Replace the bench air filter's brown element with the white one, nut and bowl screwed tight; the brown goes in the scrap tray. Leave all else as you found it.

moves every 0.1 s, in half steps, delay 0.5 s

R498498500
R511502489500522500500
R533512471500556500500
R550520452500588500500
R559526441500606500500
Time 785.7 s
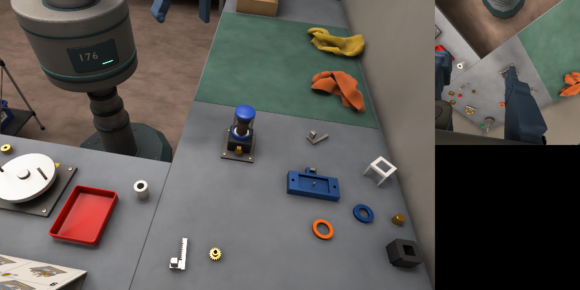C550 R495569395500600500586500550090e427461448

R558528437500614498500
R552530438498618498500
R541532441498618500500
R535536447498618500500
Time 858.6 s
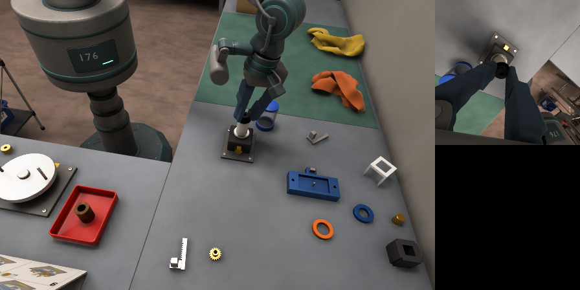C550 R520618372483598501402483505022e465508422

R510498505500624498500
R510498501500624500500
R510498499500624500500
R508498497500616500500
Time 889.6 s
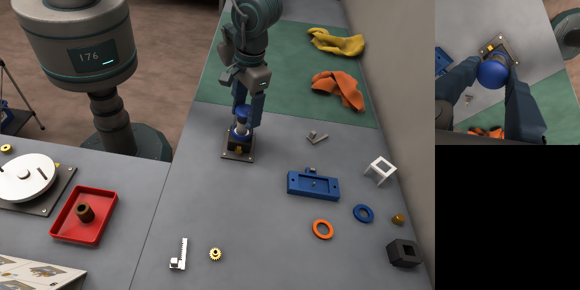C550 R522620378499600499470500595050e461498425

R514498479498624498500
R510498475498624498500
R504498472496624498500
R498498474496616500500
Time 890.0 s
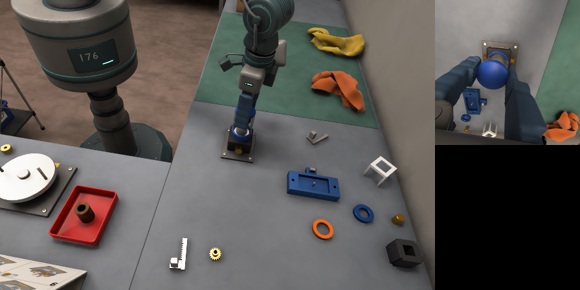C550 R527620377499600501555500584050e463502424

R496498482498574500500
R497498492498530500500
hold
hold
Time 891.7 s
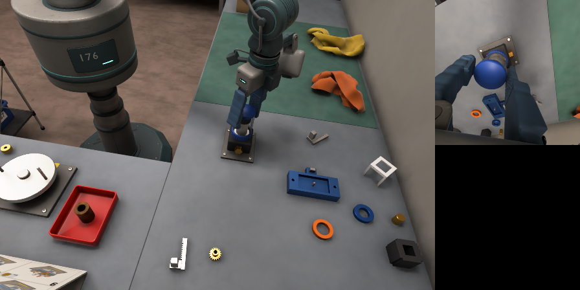C550 R528620378500600500555500583059e463502425

R471496485500376502500
R476496480500376502500
R480498474500376500500
R487498471500376500500
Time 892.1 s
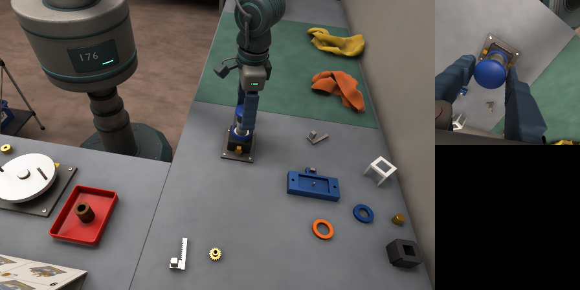C550 R522620379501600500471501596059e460497425

R495498471500376500500
R504496472500376500500
R510496475498384500500
R507498485498426500500
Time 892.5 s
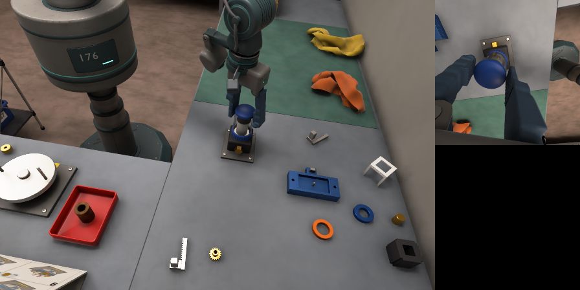C550 R517620375500600500408500538059e458497423

R500498496500470500500
hold
hold
R498496502498502500484
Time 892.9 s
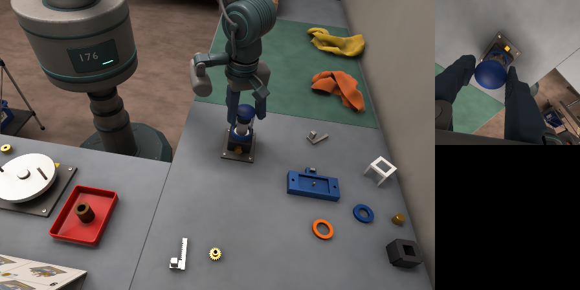C550 R518620369500600500411500455059e458500420

hold
hold
hold
R496498502500508500500
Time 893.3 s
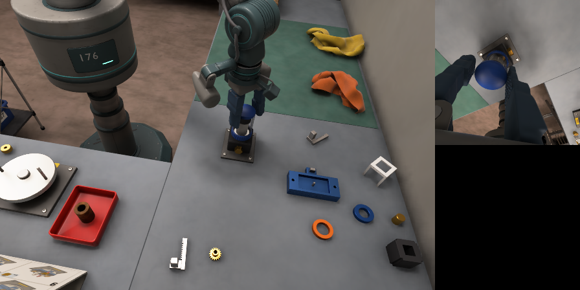C550 R518620368500600500418500443059e458501419

R493498509500548500492
R490498519500594498500
R492498525500620498500
R498498528500624498500
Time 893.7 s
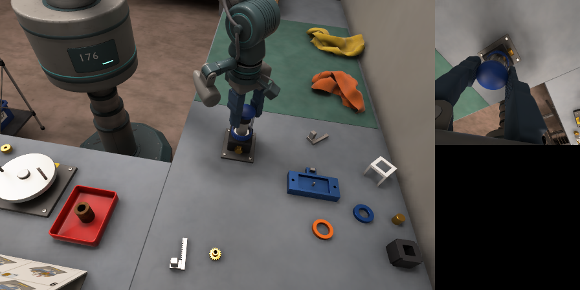C550 R518620369500600500417500444050e458501420

R504498526500624498500
R508498525500624498500
R514498521500624498500
R517498518500624498500
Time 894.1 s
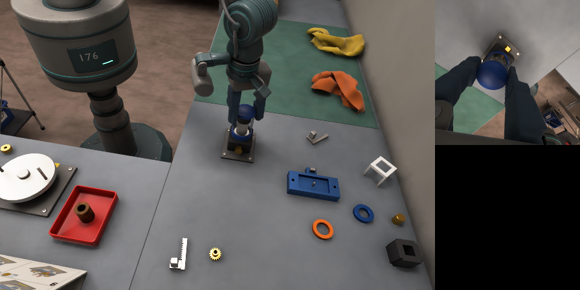C550 R517620372500600499400500495050e458499421

R521498512500624498500
R523498508500624498500
R524498502500624496500
R522498496498624496500
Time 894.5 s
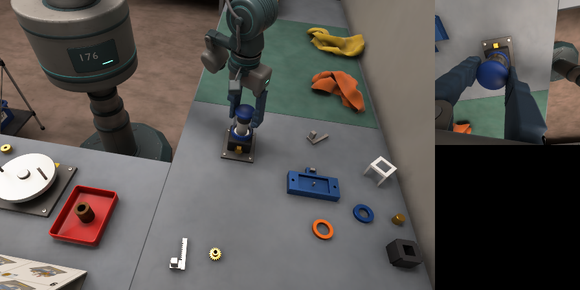C550 R519620377499600499432500574050e459498424

R521498490498624498500
R519498486498624498500
R514498481498624498500
R510498479498616498500
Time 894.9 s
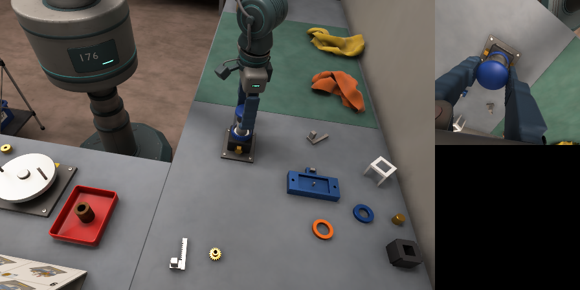C550 R524620378499600500514500599050e462500425

R503498486498576500500
R499498494496532500500
hold
hold
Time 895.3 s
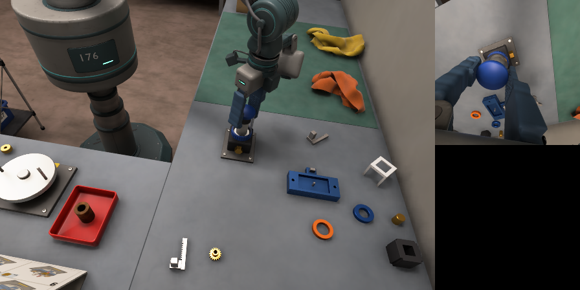C550 R529620375500600501585500553050e464504423

R500498502498498500510
R502498504498490500509
R499498514498450500500
R492498523498406500500
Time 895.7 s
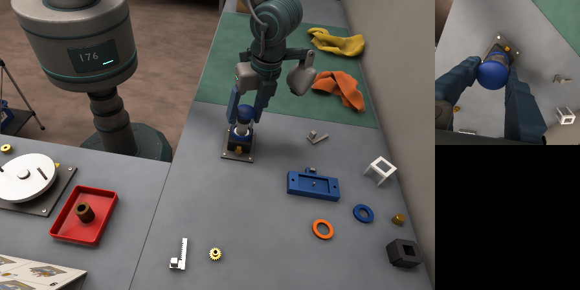C550 R530620373500600501598500521050e464506422

R482496524498380500500
R474496522500376500500
R471496515500376500500
R469496509500376500500
R468496503500376500500
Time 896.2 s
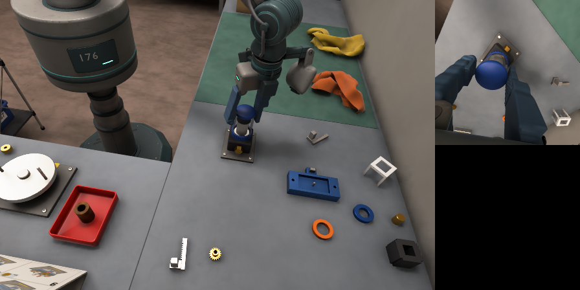C550 R530621375500600500591500542059e464505424

R466496497500376500500
R469498489500376500500
R471496483500376502500
R478498480500376502500
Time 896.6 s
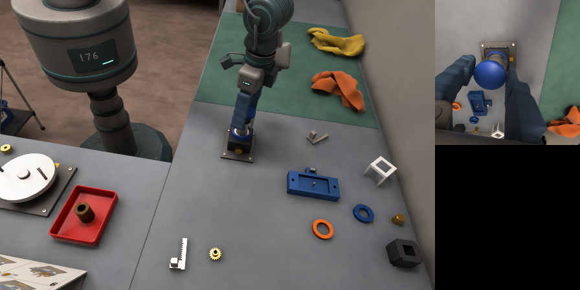C550 R525621379500600499526501597059e462499425

R482498476500376500500
R489498471500376500500
R495496469500376500500
R502496472498376500500
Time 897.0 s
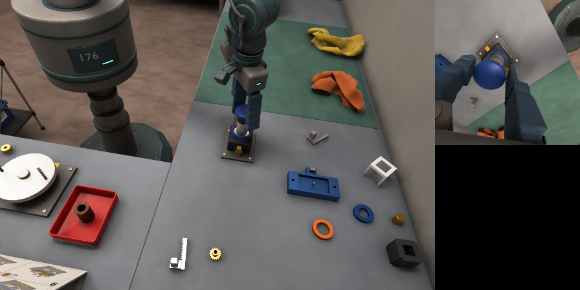C550 R519620378501600500442501581059e459497424

R508496477498384500500
R507498487498424500500
R502498496500470500500
R498496500
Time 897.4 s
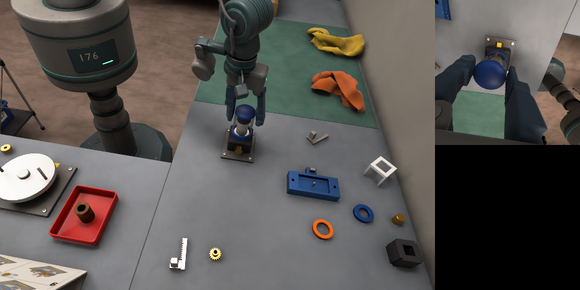C550 R517621373500600500400500507059e458498421

hold
R498496500498500500484
hold
R498496502500500500500
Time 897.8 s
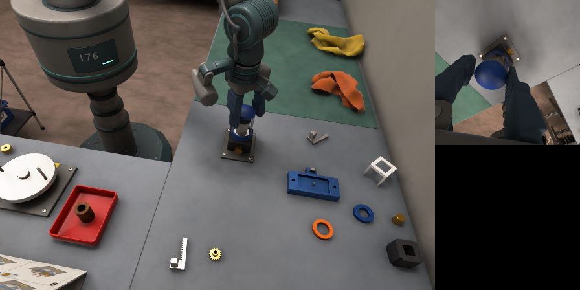C550 R518621368500600500417500444059e458501420

hold
R494496501500508500500
R491496511500548500492
R490498519500594500500
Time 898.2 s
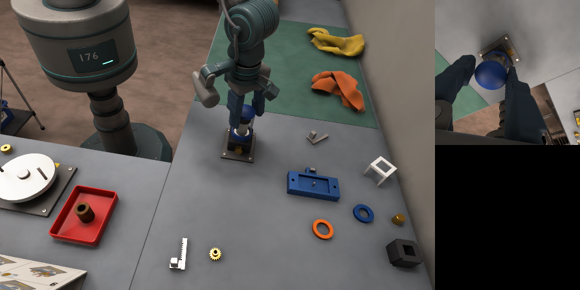C550 R518620368500600500417500444052e458501420

R492498525500620500500
R498498528500624498500
R504498526500622498500
R508498525502622498500
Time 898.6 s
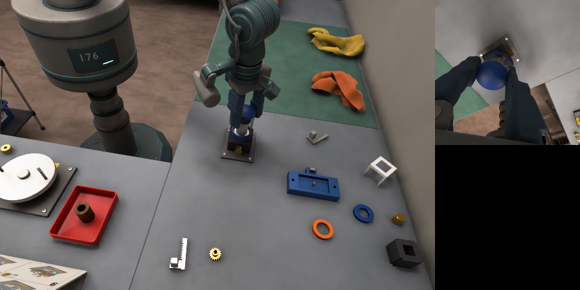C550 R518620369500600499415500447050e458500420

R514498521502624498500
R519498518500624498500
R521498514500624496500
R523498508500622496500
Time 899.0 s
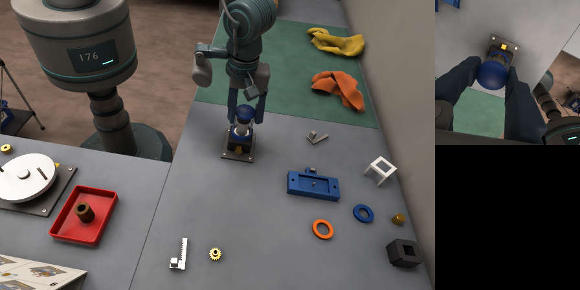C550 R517621374500600499404500527050e459498423

R524498502500622496500
R524498496498624496500
R523498490498624496500
R519498486498624498500
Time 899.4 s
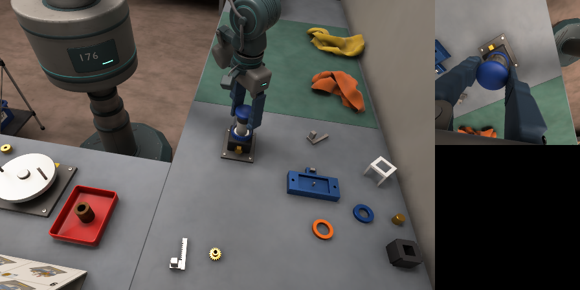C550 R521621378499600499459500591050e461499425

R516498481496624498500
R510496477496622498500
R504496474496622500500
R500496474496624500500
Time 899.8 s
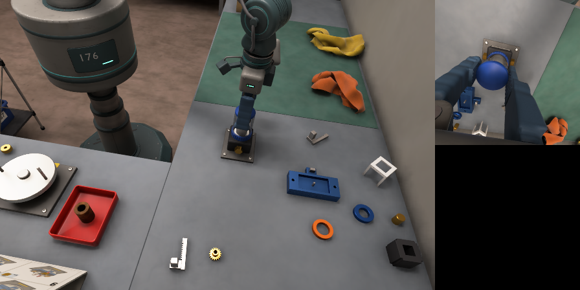C550 R526621378499600501544500590050e463503424

R494496473496624500500
R488496475496622502500
R482496478498622502500
R479496482498620502500
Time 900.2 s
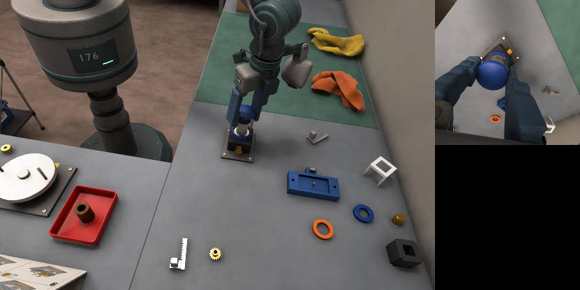C550 R530621374500600501597500524050e464506422

R479496486498604502500
R481496492500584502500
R484496497500562502500
R486496499500548502500
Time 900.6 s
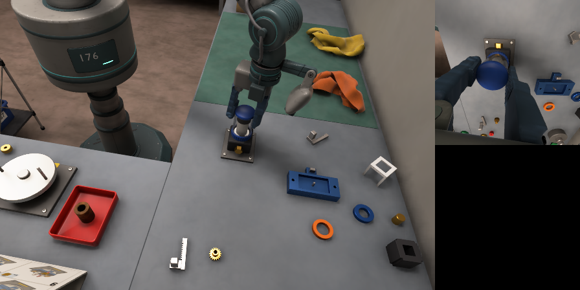C550 R529621369501600501581500441050e463508419

R490496499500532502500
R492496501500524502500
hold
hold
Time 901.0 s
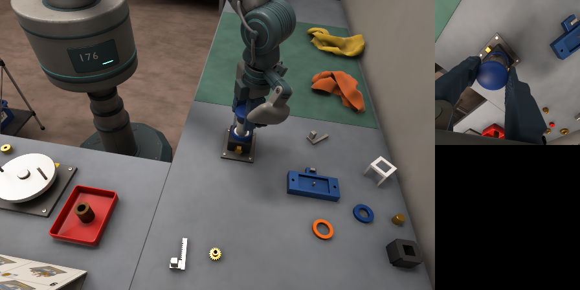C550 R525621366501600500525500403050e461506419

hold
R498498500500510500540
hold
hold
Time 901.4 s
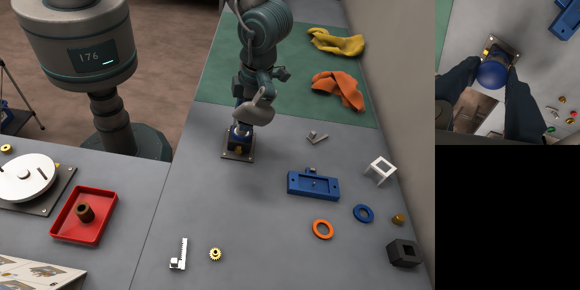C550 R524621366500600500508500400050e461506419

R496496502
R496496502
hold
R496488498
R497472490
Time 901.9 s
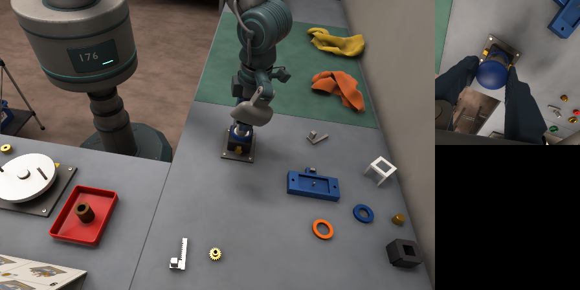C550 R524621366500600500506500400074e461506418

R499444488
R499418492
R498402500
R496402502
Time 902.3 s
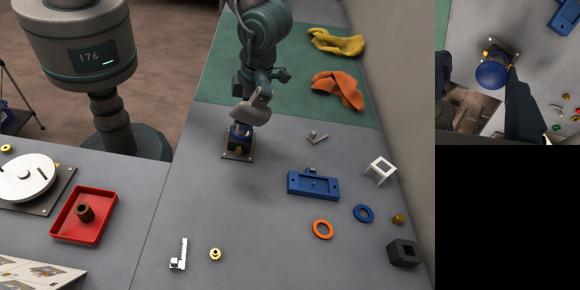C550 R524621366500600500504500400090e461506419

R496416502
R496430500
R498444500
R498456502
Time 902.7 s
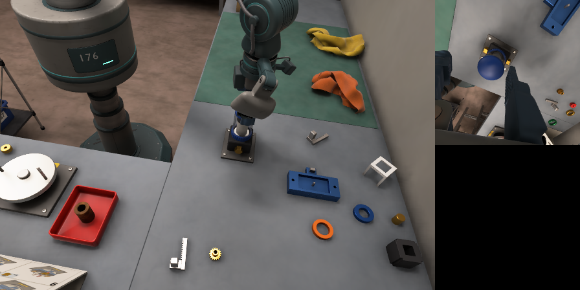C550 R524609364500600499504499400090e458499420

R498474502
R496486502
hold
hold
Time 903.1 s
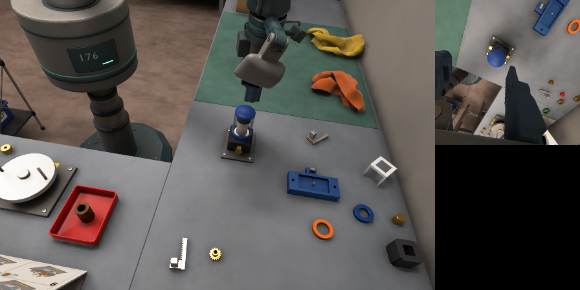C550 R524593364501600499504499400090e455494423

hold
hold
hold
hold
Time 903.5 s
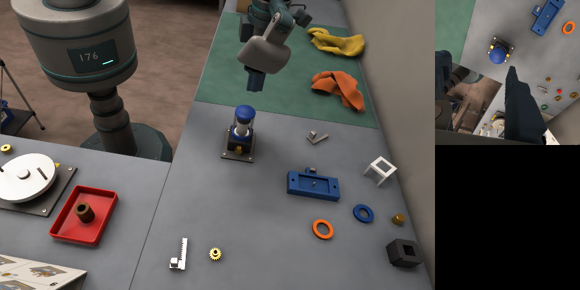C550 R524588364500600500504500400090e454493423

hold
hold
hold
hold
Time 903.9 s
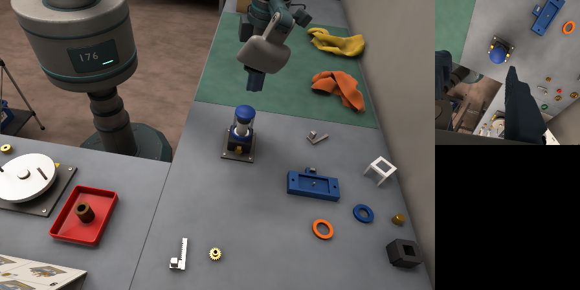C550 R524588364500600500504500400090e454493423

hold
hold
hold
hold
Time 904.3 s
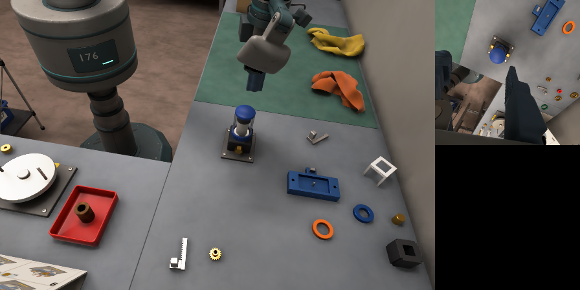C550 R524588364500600500504500400090e454493423

done
